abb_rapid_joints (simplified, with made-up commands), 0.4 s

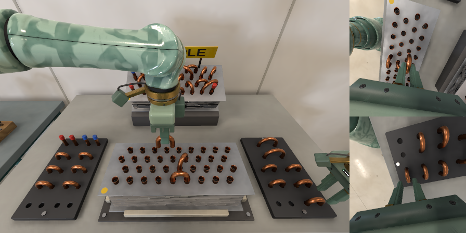R joints 79 89 -83 122 -126 96 -86, 363 -419 84, -1 0 -100, 100 1 -1, 26. L joints 121 16 -101 100 139 -98 21, 447 24 224, 0 0 -100, 100 1 0, 12. Torso joints 282. Base. Head 0 41. Camera 174 -1 526, 76 0 -65, 0 -100 0
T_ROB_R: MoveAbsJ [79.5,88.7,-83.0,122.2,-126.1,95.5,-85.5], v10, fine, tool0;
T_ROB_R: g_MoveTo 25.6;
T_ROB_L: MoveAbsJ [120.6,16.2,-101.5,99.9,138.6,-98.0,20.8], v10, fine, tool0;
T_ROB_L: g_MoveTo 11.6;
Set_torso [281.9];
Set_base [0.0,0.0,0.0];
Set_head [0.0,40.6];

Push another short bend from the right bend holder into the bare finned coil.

T_ROB_R: MoveAbsJ [78.9,88.6,-83.4,122.1,-126.3,94.4,-84.9], v20, fine, tool0;
T_ROB_R: g_MoveTo 26.1;
T_ROB_L: MoveAbsJ [120.0,16.1,-101.6,100.0,137.7,-97.5,20.7], v20, fine, tool0;
T_ROB_L: g_MoveTo 0.0;
